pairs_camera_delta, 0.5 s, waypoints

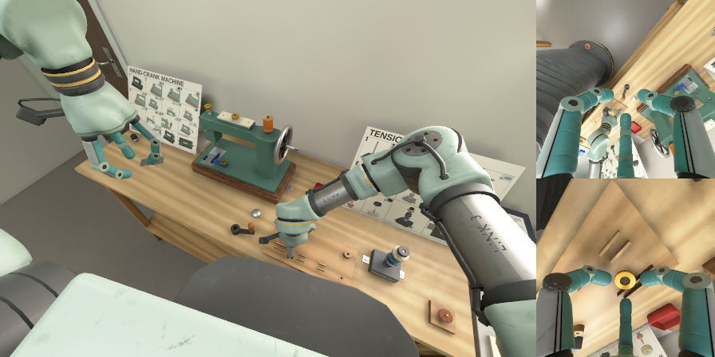R 83 195 704, 11 45 89, 18 -89 42, 43, tips 0 -29 133, 26 15 132, -26 15 132. L -257 -35 411, 0 64 77, -69 -55 46, 40, tips 0 28 146, 24 -14 147, -24 -14 146. Base. Head 16 51. Camera 694, 0 -63 -78

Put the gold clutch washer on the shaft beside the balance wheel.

R: position x=+2 y=+7 z=+13 rotation rx=+0.4 ry=-0.3 rz=-0.3 grip=-1 thumb thumb_x=+0 thumb_y=+0 thumb_z=+1 index index_x=-1 index_y=+0 index_z=+0 middle middle_x=+1 middle_y=-1 middle_z=+0 | L: position x=+0 y=+0 z=+0 rotation rx=+0.0 ry=+0.0 rz=+0.0 grip=+1 thumb thumb_x=+0 thumb_y=-1 thumb_z=+0 index index_x=+0 index_y=+0 index_z=+0 middle middle_x=+1 middle_y=+0 middle_z=+0 | base forward=+0 left=+0 turn_left=+0.0
